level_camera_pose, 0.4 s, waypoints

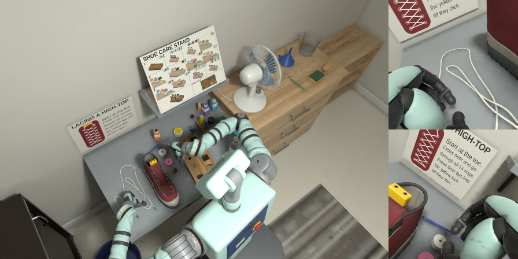R -70 1305 708, -27 96 -9, -62 -10 78, 5, tips 15 27 90, 15 52 91, 5 36 62. L -258 1465 537, 32 91 27, 63 1 -78, 6, tips 15 -26 90, 15 -53 92, 5 -37 62. Base. Camera 1505, 2 83 55, 100 -3 0
R483826427473596491438490578005t500500500i500500500m500500500 L436866384532591527563501422006t500500500i500500500m500500500 B500500500

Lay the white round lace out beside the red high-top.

R482827427473596491438490577005i500501500m500501500 L435867385532591527563501422006 B486501495
